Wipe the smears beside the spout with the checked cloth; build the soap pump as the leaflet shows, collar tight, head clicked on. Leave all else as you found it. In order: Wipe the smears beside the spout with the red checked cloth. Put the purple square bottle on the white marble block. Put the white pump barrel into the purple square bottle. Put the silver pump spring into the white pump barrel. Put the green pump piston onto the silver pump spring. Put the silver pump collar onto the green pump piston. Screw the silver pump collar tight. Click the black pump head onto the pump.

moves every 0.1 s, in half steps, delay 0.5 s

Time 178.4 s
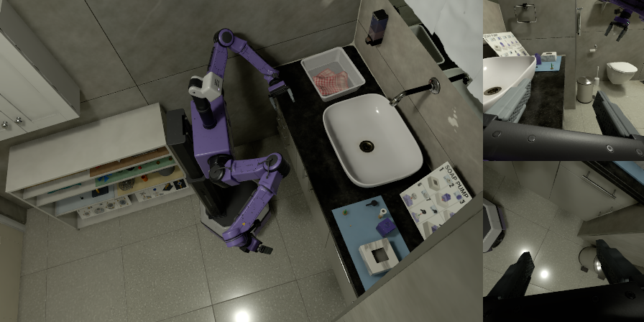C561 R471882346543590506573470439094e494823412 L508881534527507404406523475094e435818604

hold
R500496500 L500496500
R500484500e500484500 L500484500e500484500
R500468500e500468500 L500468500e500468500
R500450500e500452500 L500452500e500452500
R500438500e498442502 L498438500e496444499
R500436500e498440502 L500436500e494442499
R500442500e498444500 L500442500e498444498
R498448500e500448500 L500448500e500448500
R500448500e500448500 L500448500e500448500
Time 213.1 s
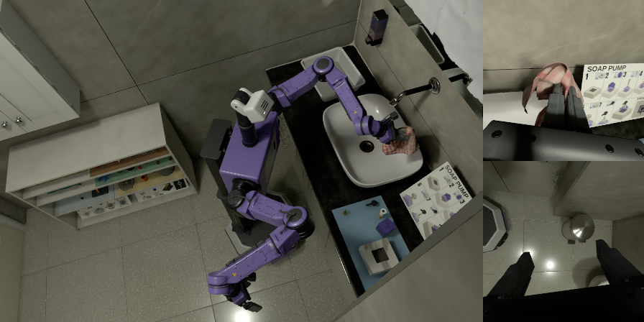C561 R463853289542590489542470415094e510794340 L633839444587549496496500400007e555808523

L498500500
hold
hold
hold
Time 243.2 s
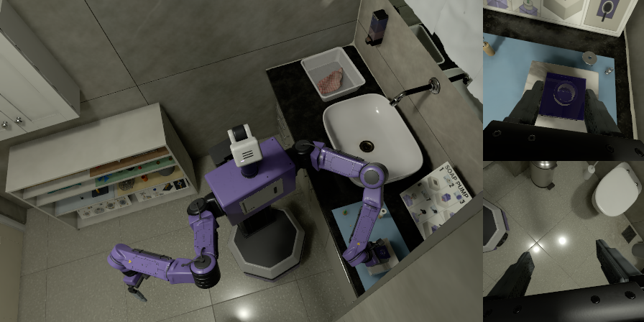C561 R360853300522590462470470410094e429794304 L601907338567572517525500403060e585814390

hold
hold
hold
L500478500
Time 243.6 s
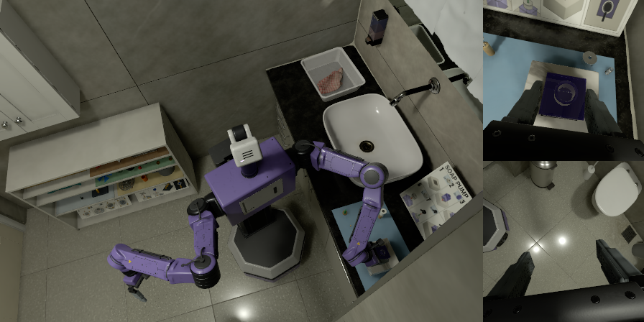C561 R360853300522590462470470410094e429794304 L601908338567572517525500403074e585814390

L501454504500498500497
L502422516e509456537
L507402535502496498495e511446555
L513404565502492498500e516444576
L519418594501488496493e521454596
L524444618503484496500e522470606
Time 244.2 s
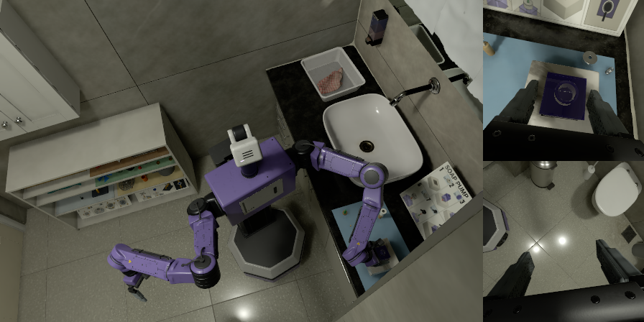C561 R360853300522590462470470410094e429794304 L601907338567572517525500403074e585814390

L526468630503484496493e521488610
L526490634503482494500e519502610
L524506634503482494494e517520613
L521530628503484496500
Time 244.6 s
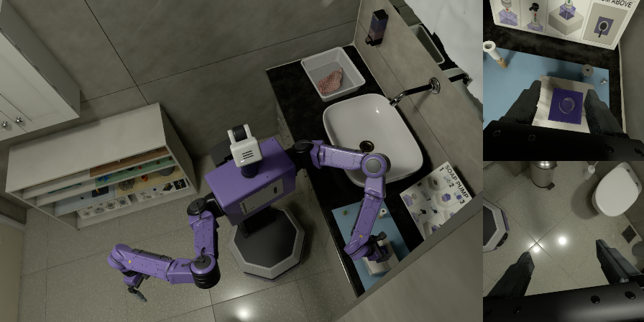C561 R360853300522590462470470410094e429794304 L602892343567572518526500403066e587806399

L520552616503486496500
L514570587503490496500
L510574557504492497500
L504554528e505522493
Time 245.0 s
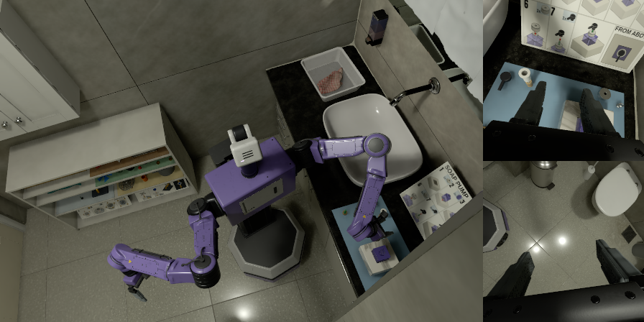C561 R360853300522590462470470410094e429794304 L607885366567569525535499407046e592803423

hold
L498508502
hold
hold
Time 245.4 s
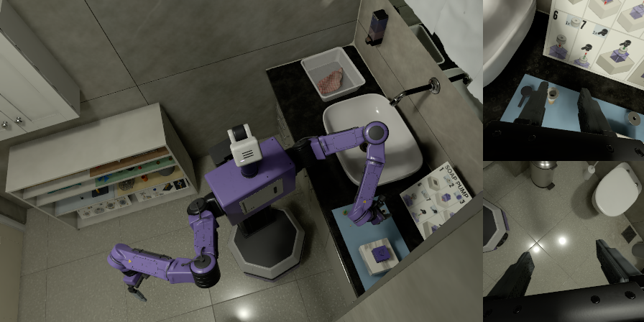C561 R360852300522590462470470410094e429794304 L610892383567568530542499409046e593809434

hold
L515516506
L528532510
L526538513
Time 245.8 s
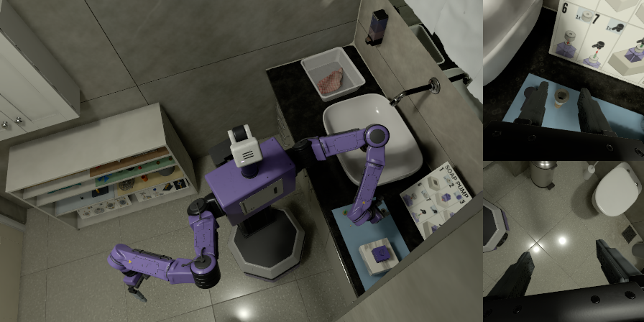C561 R360853300522590462470470410094e429794304 L611899386567567532544500410046e594812433

L515534506
L504522501
L500514498
L498508500
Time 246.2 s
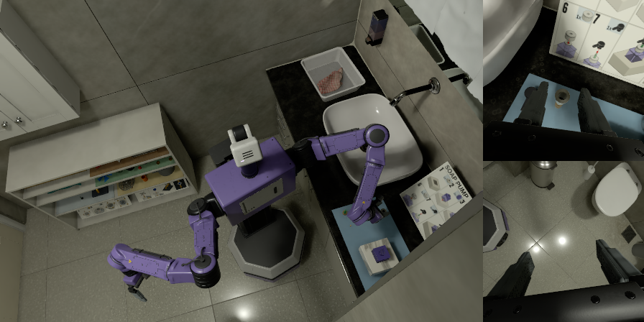C561 R360853300522590462470470410094e429794304 L611899386567567532543500410046e594812433

hold
hold
hold
L500500500500500500460
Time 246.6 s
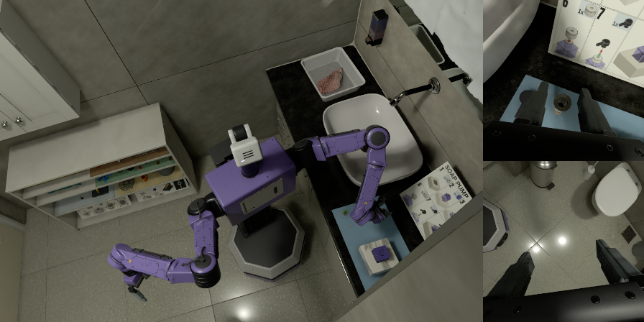C561 R360852300522590462470469410094e429794304 L615905388567567533544500410046e595814432

L500500498500500500460
L500500498500500500463
hold
hold
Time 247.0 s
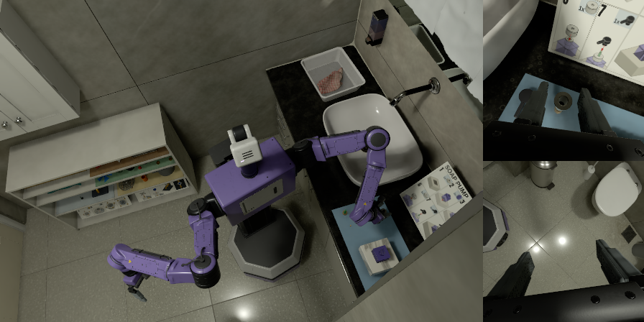C561 R360853300522590462470470410094e429794304 L614906388567567532544500410046e595814431

hold
hold
hold
L500478500
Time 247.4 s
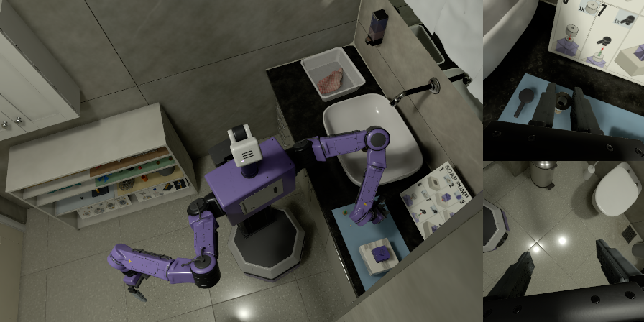C561 R360853300522590462470470410094e429794304 L614906388567567532544500410025e595814431

L500456498500502500500e497498537
L498428486500508500500e495496549
L494416471500518498500
L491422449498530498500
L487438433500540498500
L486454423500544500500
L485460417500548500500
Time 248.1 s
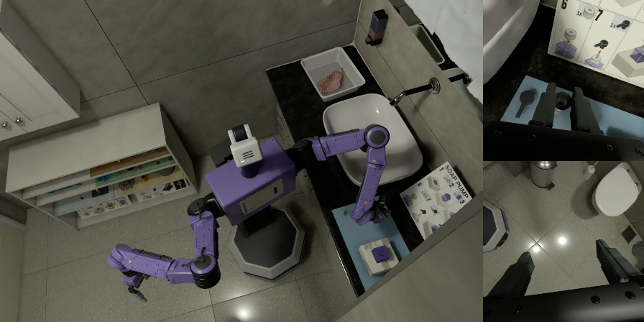C561 R360853300522590462470470410094e429794304 L614902388567567532543501410025e595814433

L483462418500548500500
L481462418500550500500e497494494
L481462418500550500500e498498498
L481462418498548500500e498498500
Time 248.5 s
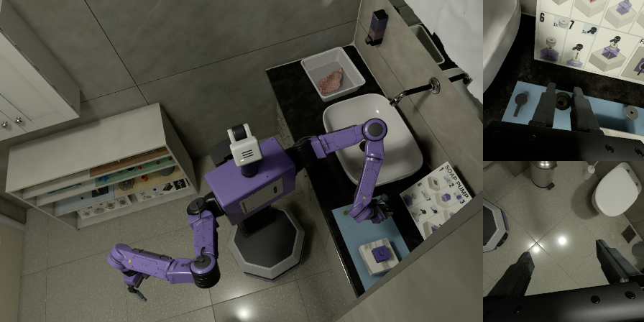C561 R360853300522590462470470410094e429794303 L612889377572567517523500403025e593811438

L481462416498548500500e500496500
L479462416498550500500
L479464418500550500500
L479466418498550500500
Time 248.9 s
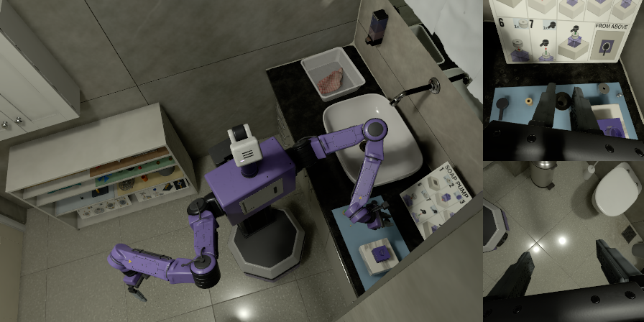C561 R360853300522590462470470410094e429794303 L610883365574567499499501400025e593809437

L479476422498546500500
L481488432498542500500
L486498453500528500500
hold
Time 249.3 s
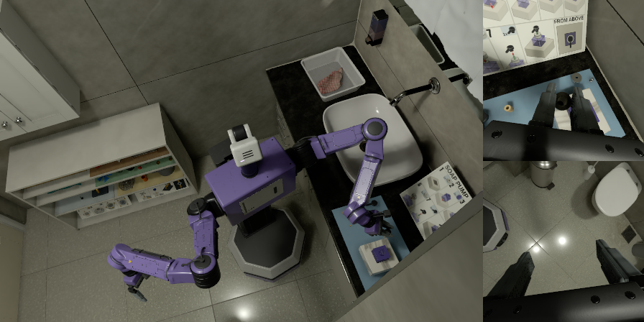C561 R360853300522590462470470410094e429794304 L606876349570567476467501406025e593808436

hold
L500500500498502500500
hold
hold
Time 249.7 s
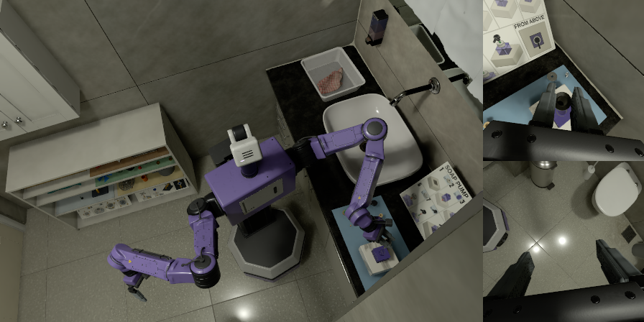C561 R360853300522590462470470410094e429794304 L602873337562567460446500416025e593807434

L500500500
L500506498
L500516498
L502522498
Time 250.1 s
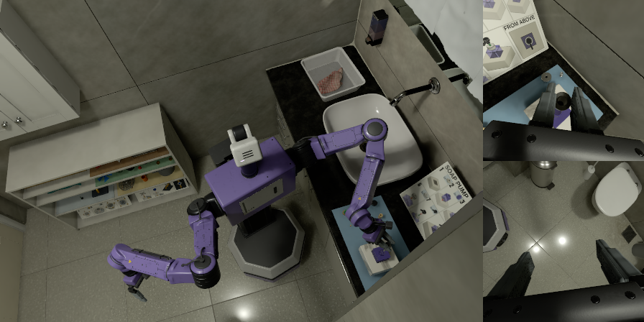C561 R360853300522590462470470410094e429794304 L602873337561567458444500417025e593807434

L502522498
L500518500
L500512500
L498516500
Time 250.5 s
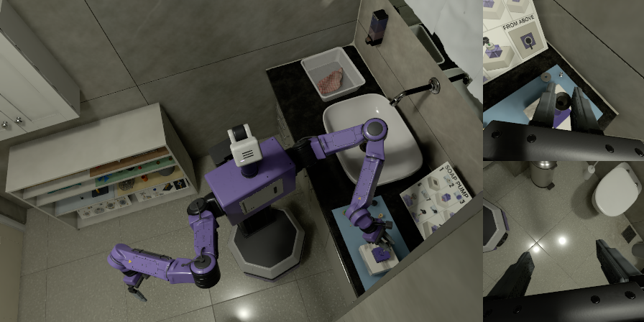C561 R360853300522590462470470410094e429794304 L602874336561567458444500417025e593807434

L498526500
L500536500e502510482
L500542500e504512483
L500544500e504512481
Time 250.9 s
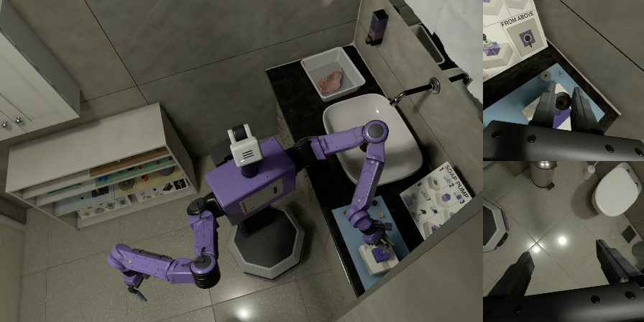C561 R360853300522590462470470410094e429794304 L602878336561567458444500417025e593807432

L500542500e503510479
L500542500e503510479
L498542500e503510479
L498542500e503512479
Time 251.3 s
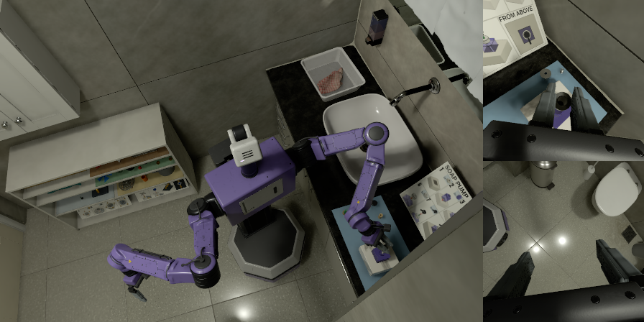C561 R360853300522590462470470410094e429794304 L602883336562567458444500417025e593808430

L500542500
L500536500
L500524502
L500512502
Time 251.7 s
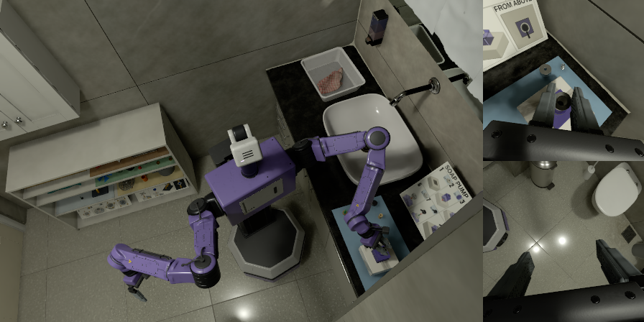C561 R360853300522590462470469410094e429794304 L602889336561567458444500417025e594809427

hold
hold
hold
L500502500502500502520
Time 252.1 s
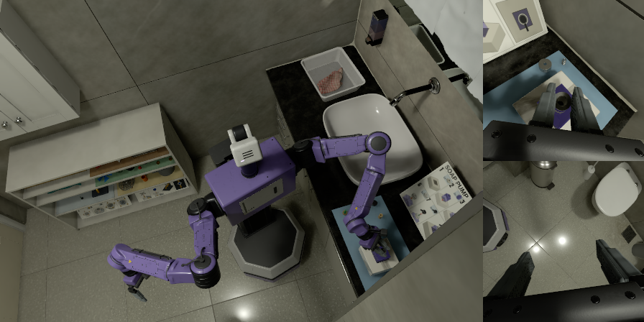C561 R360853300522590462470470410094e429794304 L602896336561567458444500417025e594811423

hold
hold
L500500500500500500500
hold
hold
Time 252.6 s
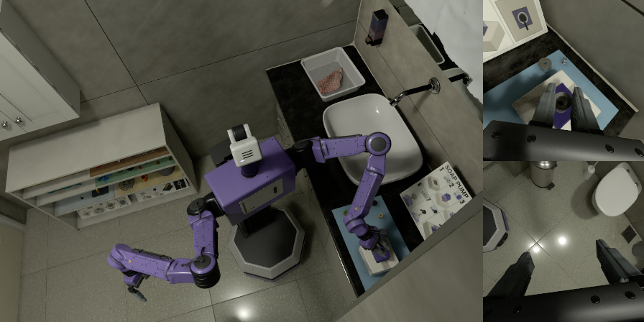C561 R360853300522590462470470410094e429794304 L602897336561567458444500417030e594811423

hold
L504482497500502500500
L507466495500508500497
L520460487498520500500
L532468482498532498500
L543482476498540498500
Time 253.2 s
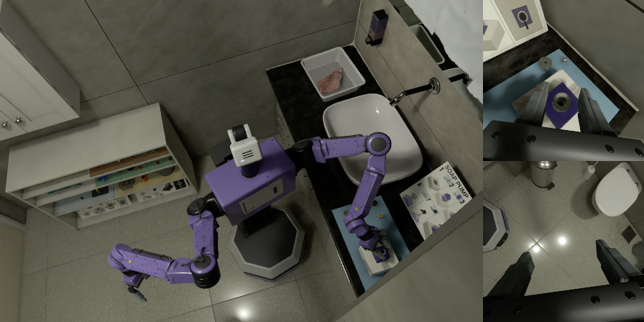C561 R360853300522590462470470410094e429794304 L602897336561567458444500417045e594811423

L545490472496544499497
L545498472496546499500
L543500474496546499500e498516533
L543498474496546499500e498506516
